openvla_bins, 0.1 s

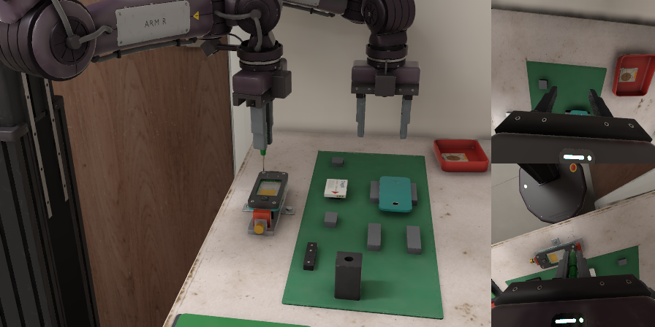R 27 -39 1017, 4 90 43, 41 -40 82, 13. L 240 -59 1120, 4 91 42, 98 5 -19, 62. Base. Camera 496, -4 -90 -42

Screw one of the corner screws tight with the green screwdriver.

128 128 128 130 169 147 1 128 128 128 128 128 128 143 128 128 128
